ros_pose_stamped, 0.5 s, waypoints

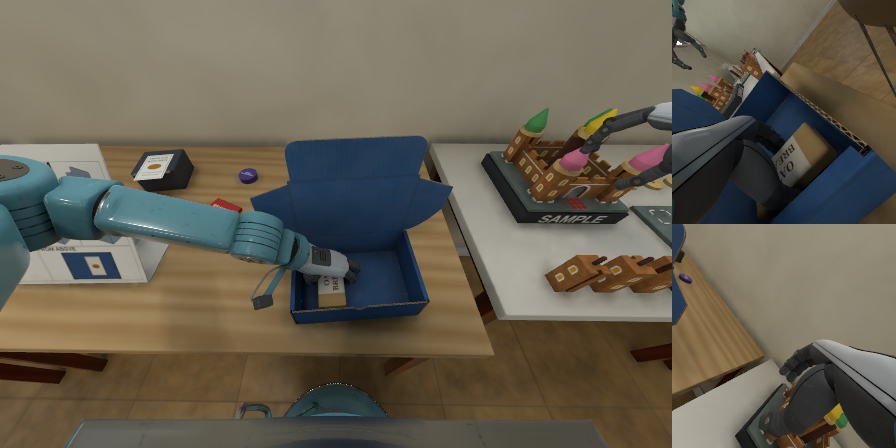R 484 -455 1062, 25 8 -96, 92 29 26, 60, tips 15 9 124, 21 84 125, 4 84 125. L 387 12 820, 14 -1 -99, -9 100 -2, 66, tips 15 -7 125, 21 -87 125, 4 -88 126. Base. Head 0 52. Camera 166 0 1301, 62 0 -78, 0 -100 0
right_pose: {position: {x: 0.4836, y: -0.4554, z: 1.0625}, orientation: {x: 0.587, y: 0.798, z: 0.107, w: 0.078}}
right_gripper: {position: 0.0602}
right_thumb: {thumb_x: 0.0149, thumb_y: 0.0092, thumb_z: 0.1242}
right_index: {index_x: 0.0215, index_y: 0.0844, index_z: 0.1252}
right_middle: {middle_x: 0.0039, middle_y: 0.0843, middle_z: 0.1251}
left_pose: {position: {x: 0.3869, y: 0.0124, z: 0.8197}, orientation: {x: -0.044, y: 0.997, z: -0.008, w: 0.071}}
left_gripper: {position: 0.0659}
left_thumb: {thumb_x: 0.0149, thumb_y: -0.0067, thumb_z: 0.1248}
left_index: {index_x: 0.0215, index_y: -0.0874, index_z: 0.1255}
left_middle: {middle_x: 0.0041, middle_y: -0.0877, middle_z: 0.1255}
base: {forward: 0.0000, left: 0.0000, turn_left: 0.000}
head: {pan: 0.001, tilt: 0.901}

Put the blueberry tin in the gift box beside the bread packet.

right_pose: {position: {x: 0.4833, y: -0.4559, z: 1.0625}, orientation: {x: 0.587, y: 0.798, z: 0.107, w: 0.078}}
right_gripper: {position: 0.0597}
right_thumb: {thumb_x: 0.0147, thumb_y: 0.0100, thumb_z: 0.1247}
right_index: {index_x: 0.0215, index_y: 0.0846, index_z: 0.1252}
right_middle: {middle_x: 0.0039, middle_y: 0.0845, middle_z: 0.1251}
left_pose: {position: {x: 0.3869, y: 0.0124, z: 0.8349}, orientation: {x: -0.044, y: 0.996, z: -0.008, w: 0.071}}
left_gripper: {position: 0.0720}
left_thumb: {thumb_x: 0.0150, thumb_y: -0.0028, thumb_z: 0.1247}
left_index: {index_x: 0.0214, index_y: -0.0902, index_z: 0.1254}
left_middle: {middle_x: 0.0041, middle_y: -0.0905, middle_z: 0.1254}
base: {forward: -0.0002, left: -0.0001, turn_left: 0.000}
